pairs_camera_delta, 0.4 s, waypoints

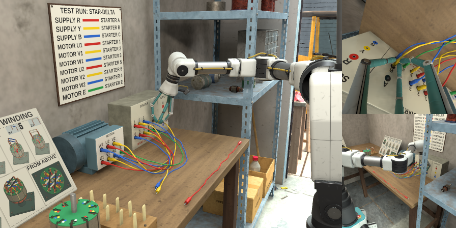R -56 31 1530, -30 86 41, -32 31 -89, 11, tips 0 -17 198, 8 5 197, -7 5 198. Base. Camera 533, -1 -96 -27

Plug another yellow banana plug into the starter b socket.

position x=+1 y=+1 z=+0 rotation rx=+0.2 ry=-0.3 rz=+0.7 grip=+4 thumb thumb_x=+0 thumb_y=-2 thumb_z=+1 index index_x=+2 index_y=+0 index_z=+3 middle middle_x=-3 middle_y=+1 middle_z=+1 | base forward=+0 left=+0 turn_left=+0.0
